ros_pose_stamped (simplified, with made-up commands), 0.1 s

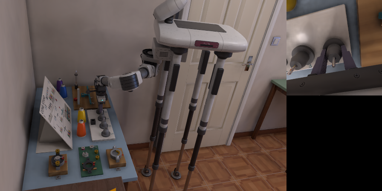R 553 50 41, 0 1 -100, 25 -97 -1, 33. Base. Camera 409 1511 998, -8 -87 -49, -99 3 11
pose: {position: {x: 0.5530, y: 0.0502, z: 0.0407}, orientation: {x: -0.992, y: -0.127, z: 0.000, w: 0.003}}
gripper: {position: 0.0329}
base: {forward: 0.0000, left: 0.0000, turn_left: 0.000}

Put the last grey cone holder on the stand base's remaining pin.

pose: {position: {x: 0.5531, y: 0.0501, z: 0.0407}, orientation: {x: -0.992, y: -0.127, z: 0.000, w: 0.003}}
gripper: {position: 0.0559}
base: {forward: -0.0001, left: -0.0002, turn_left: 0.000}
